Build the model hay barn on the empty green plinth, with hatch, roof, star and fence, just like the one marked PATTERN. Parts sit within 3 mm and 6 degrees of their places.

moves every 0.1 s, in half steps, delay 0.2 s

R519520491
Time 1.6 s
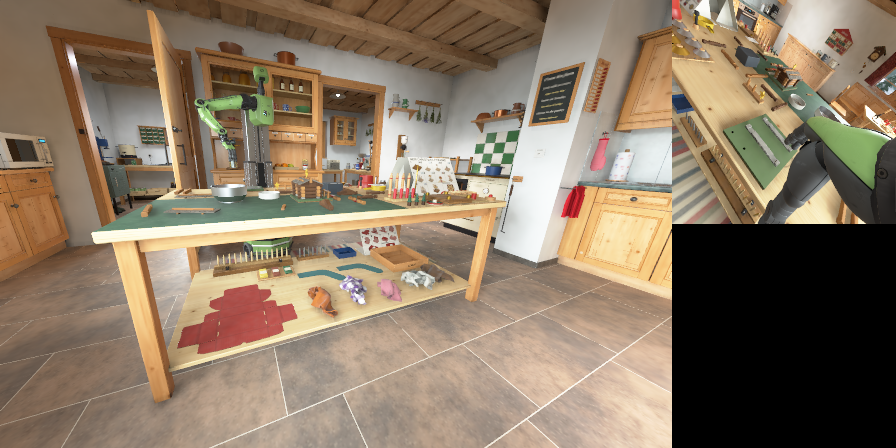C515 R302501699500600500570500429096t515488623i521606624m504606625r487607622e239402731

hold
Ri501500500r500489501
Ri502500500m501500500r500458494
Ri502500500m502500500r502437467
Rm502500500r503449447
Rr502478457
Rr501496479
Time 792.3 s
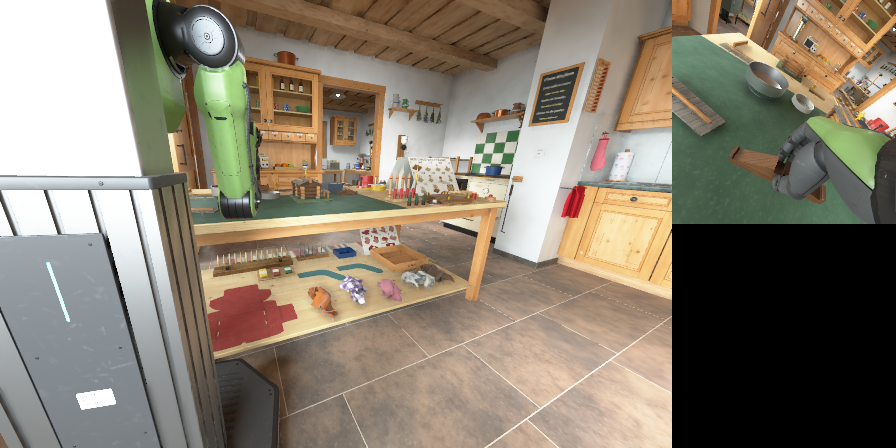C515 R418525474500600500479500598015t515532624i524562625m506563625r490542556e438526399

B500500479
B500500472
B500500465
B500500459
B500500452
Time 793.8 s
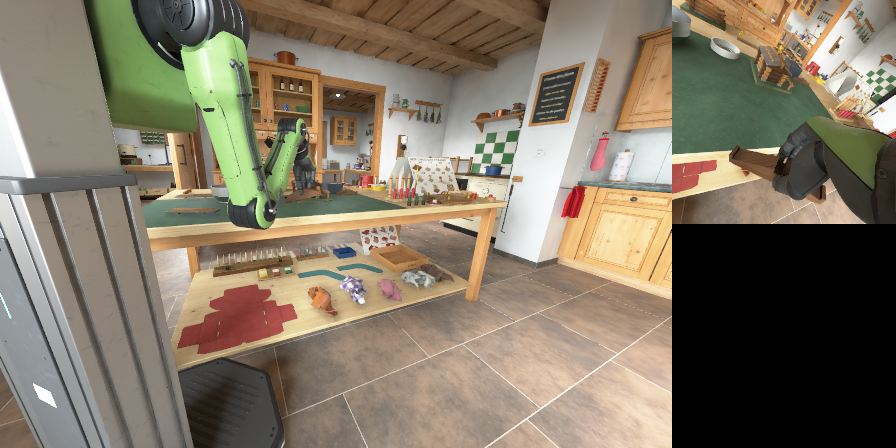C515 R480525448500600500535500594015t515532624i524562625m506563625r490542556e457526374

R500500500 B500500412
R500500500500500500500 B499500412
B499500412
B500500412
B500500413
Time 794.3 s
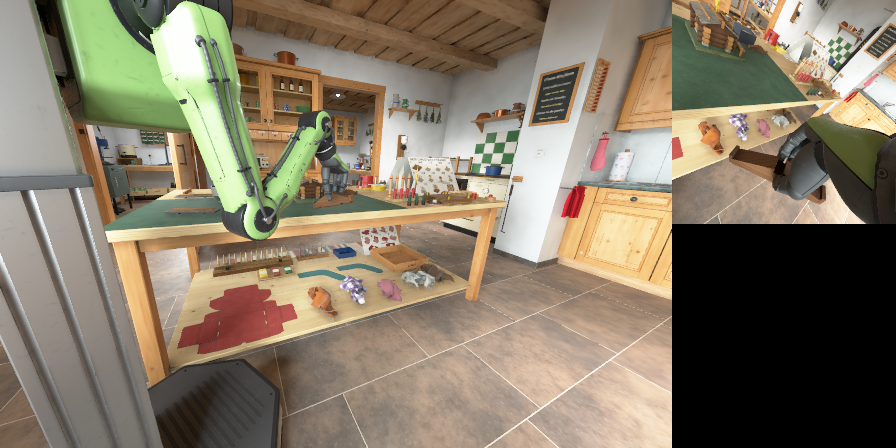C515 R504525422500600500560500580015t515532624i524562625m506563625r490542556e461526360

B500500416
B500500418
B500500421
B500500425
B500500430
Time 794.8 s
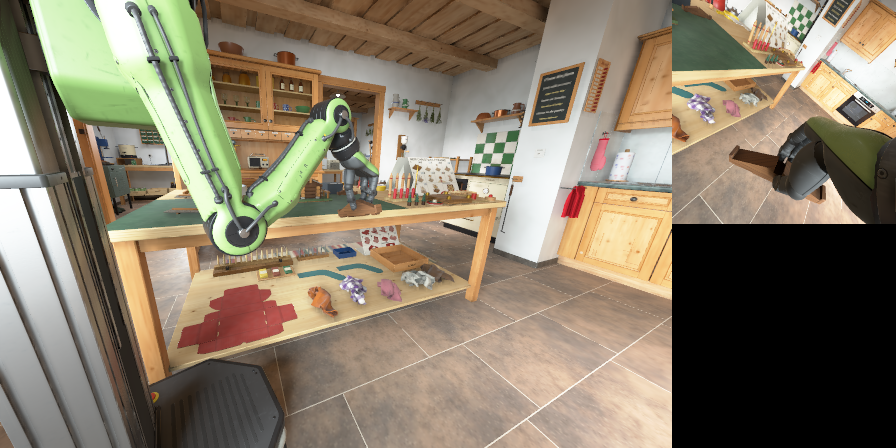C515 R521525385500600500583500556015t515532624i524562625m506563625r490542556e459526339

Ri498491497m500493497r500501499 B500500434
B500500438
B500500444
B500500450
R499500502 B500500456
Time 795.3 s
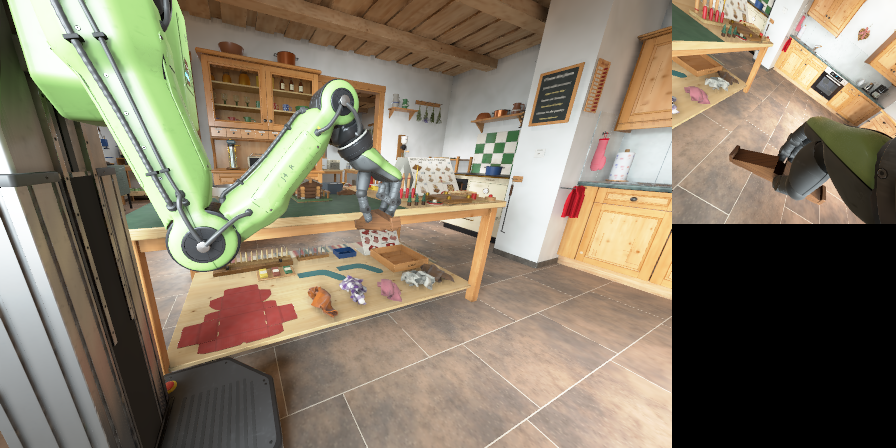C515 R525525357500600500594500535015t515532624i523562625m506562625r490543556e454526327

B500500463
B500500469
B500500476
B500500483
R501498503 B500500491
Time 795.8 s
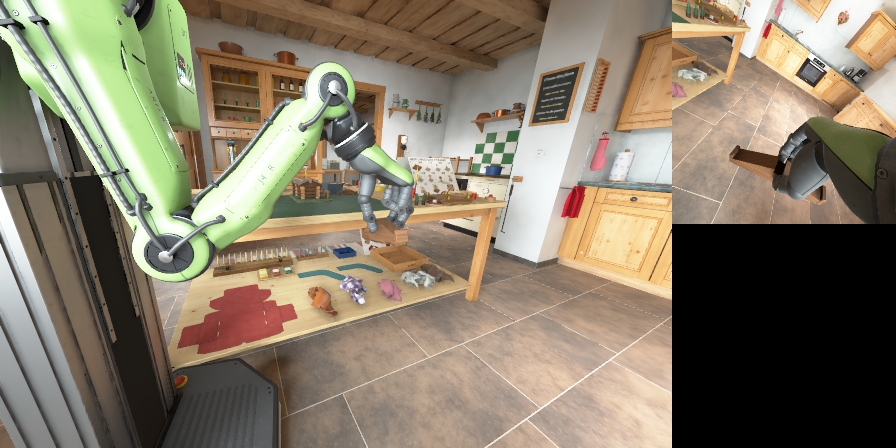C515 R525525342500600500597500522015t515532624i523562625m506562625r490543556e450526321

hold
hold
R500500500
hold
R500500500500500500500
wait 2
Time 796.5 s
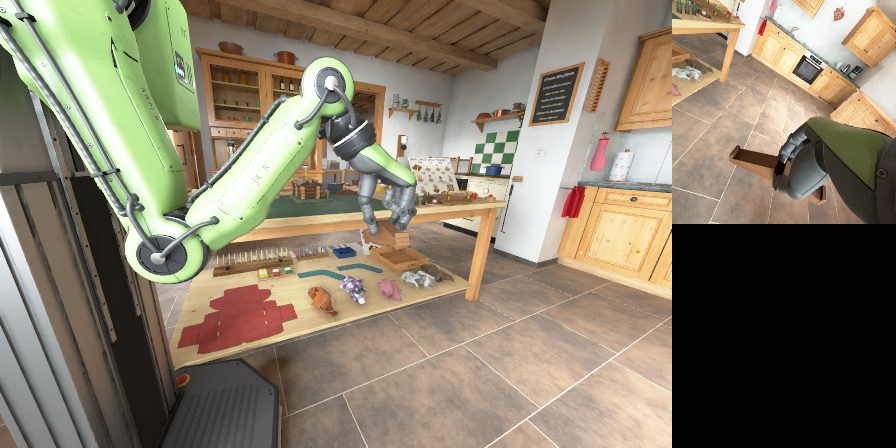C515 R525525340500600500598500521015t515532624i523562625m506562625r490543556e450526320

B501500500
B504500500
B509500501
B515500502
B522500503
B527500504
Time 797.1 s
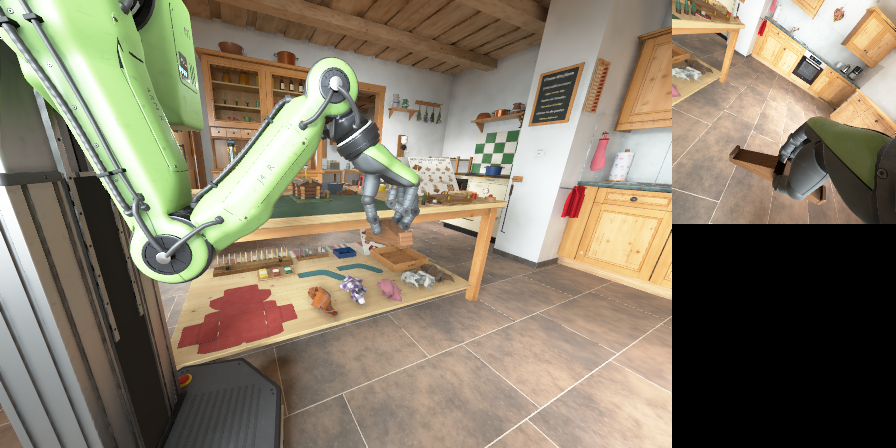C515 R528524341500600500598499521015t515532624i523562625m506562625r490543556e453526321

B532500505
B537500506
B543500506
B548500506
B552500507
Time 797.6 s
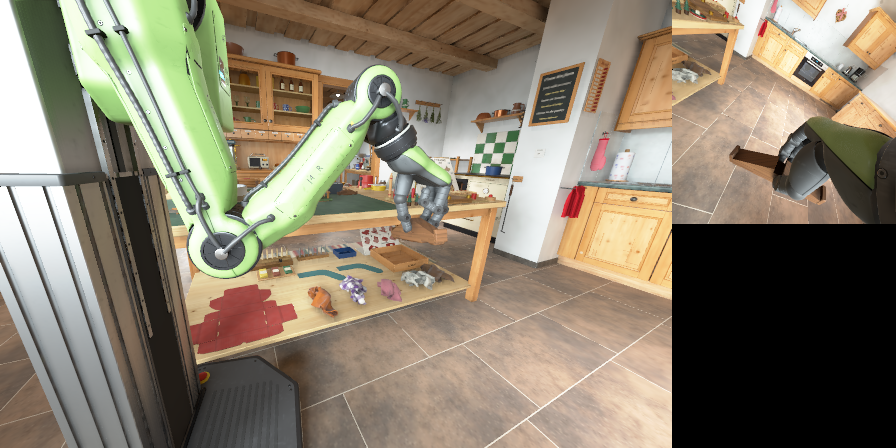C515 R543524346500600500597499522015t515532624i523562625m506562625r490543556e466526325

B556501508
B560501508
B564501507
B567500507
B570501508
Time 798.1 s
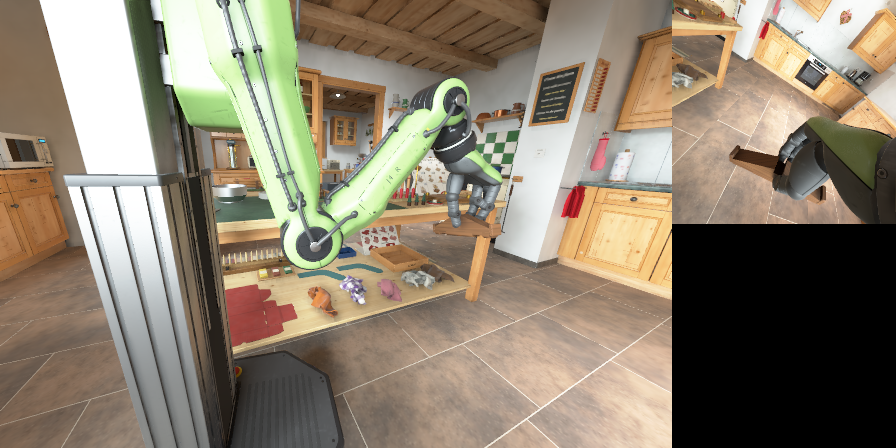C515 R571525356500600500597500525015t515532624i523562625m506562625r490543556e494526332

B571501509
B573501509
B575501508
B577501509
B578501509
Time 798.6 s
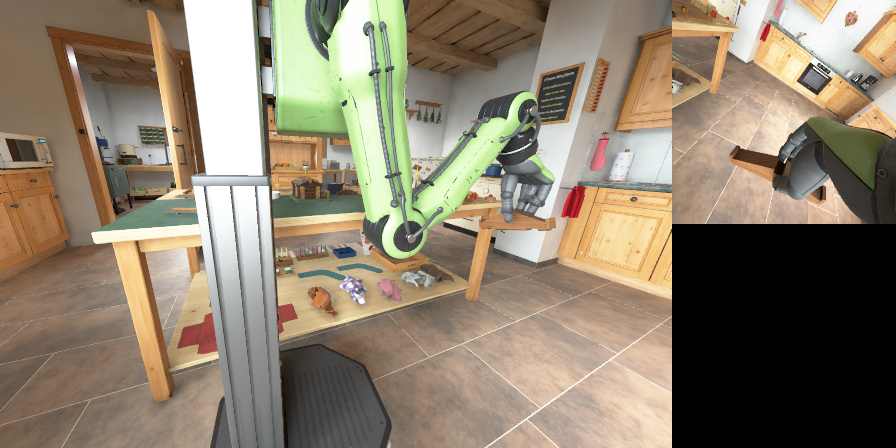C515 R607525370500600500596500528015t515532624i523562625m506562625r490543556e531526343

B577501509
B577500509
B576500508
B575501510
B573501511
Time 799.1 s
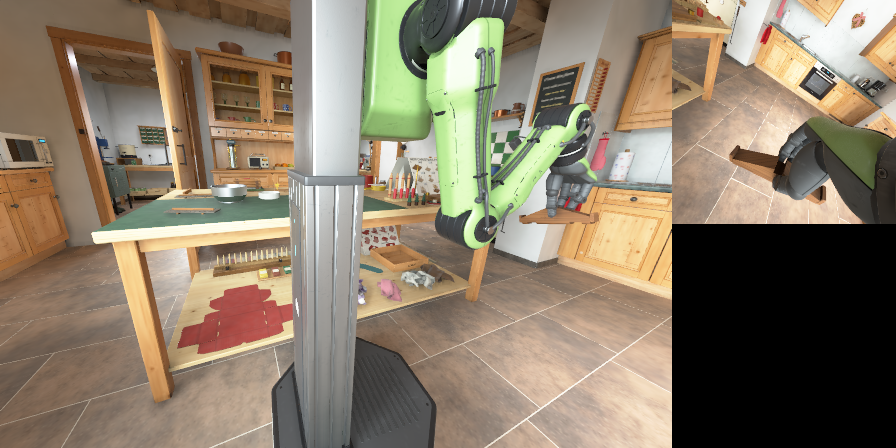C515 R650525387500600500595500531015t515532624i523562625m506562625r490543556e578526360

B571501508
B569500507
B566500508
B563500508
B559501509
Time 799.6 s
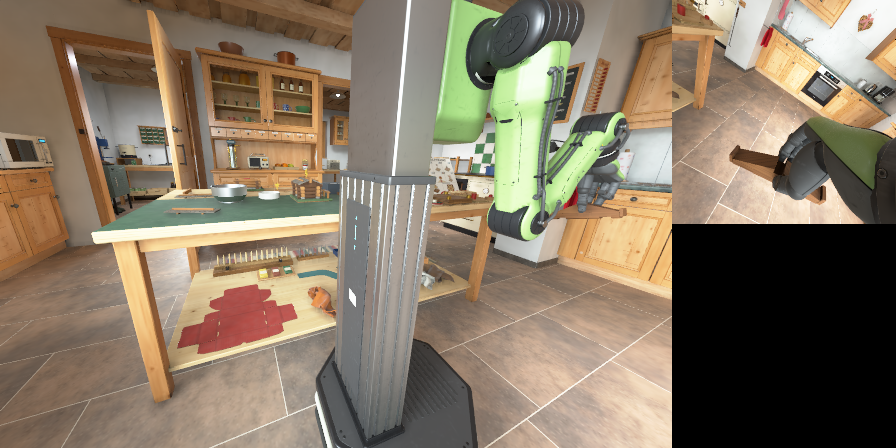C515 R685525403500600500594500534015t515532624i523562625m506562625r490543556e614526374

B555500508
B551500506
B547500505
B542500506
B536500505
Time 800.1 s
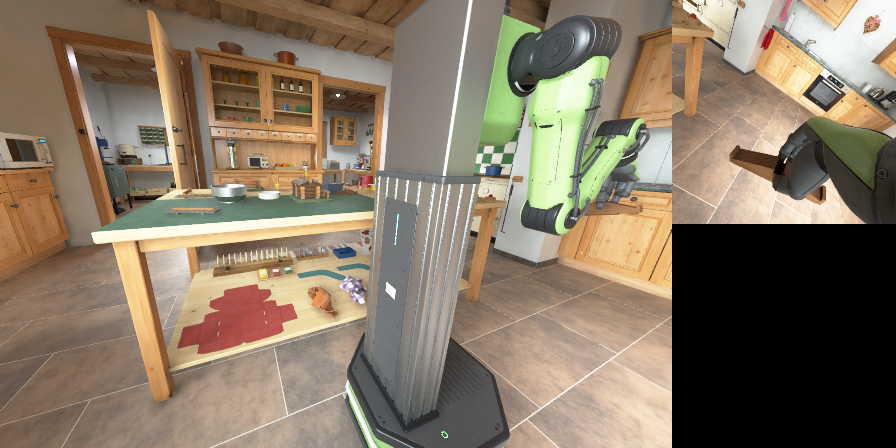C515 R711525417500600500593500537015t515532624i523562625m506562625r490543556e641526385

B531500504
B526500504
B520500503
B514500502
B509500501
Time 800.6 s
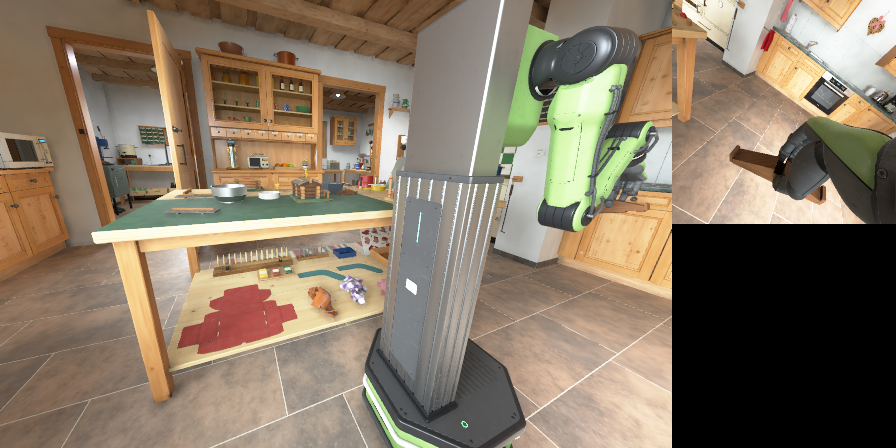C515 R725525424500600500592500538015t515532624i523562625m506562625r490543556e654526391

hold
hold
hold
hold
hold
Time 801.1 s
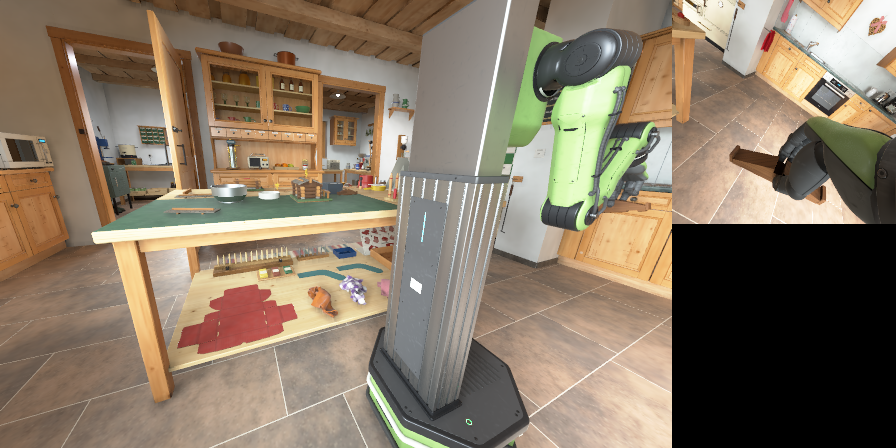C515 R727525426500600500592500539015t515532624i523562625m506562625r490543556e658526393

hold
B502500500
B506500500
B512500500
B518500500
